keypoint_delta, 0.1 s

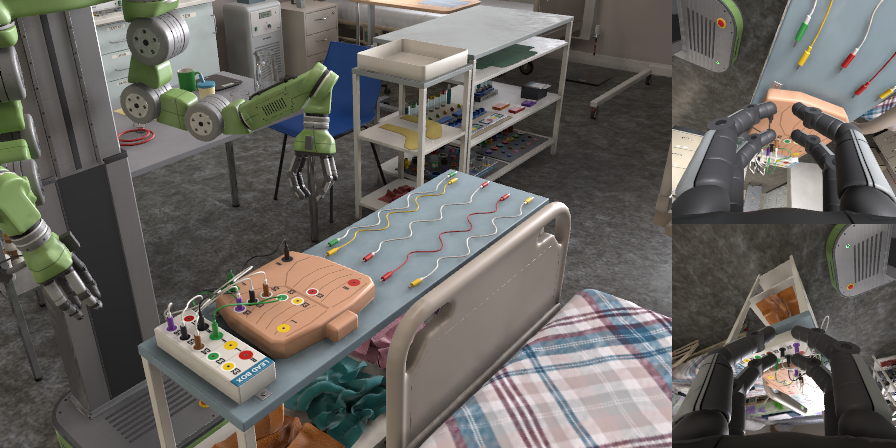R -472 685 992, 32 94 13, -38 0 93, 17, tips 18 -16 147, 18 16 147, -18 16 146, -18 -17 147. L -81 685 1411, -11 94 -32, 95 1 -30, 16, tips 18 16 146, 18 -16 146, -18 -17 147, -18 17 147. Base. Camera 855, -2 48 88, 100 3 0

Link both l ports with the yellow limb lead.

R499500500t500500500i500500500m500500500r500500500 L499500499505499499496499502t500500500i500500501m500501500r500500500 B500503500
